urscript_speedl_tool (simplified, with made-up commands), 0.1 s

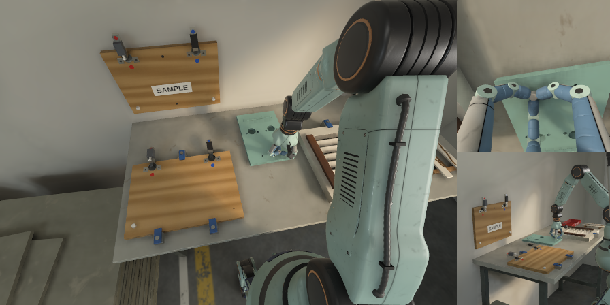R 211 658 441, 0 100 0, -88 0 48, 10, tips 0 -14 131, 11 7 131, -11 6 131. Base. Camera 679, 0 83 56, 100 0 0

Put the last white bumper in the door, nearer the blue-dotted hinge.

speedl(in_tool([0.106, 0.027, -0.174, -0.17, -0.30, 0.00]), a=5)
rq_move(255)
set_thumb([0.000, 0.000, 0.000])
set_index([0.000, 0.000, 0.000])
set_middle([0.000, 0.000, 0.000])
set_base([0.000, 0.000, 0.00])
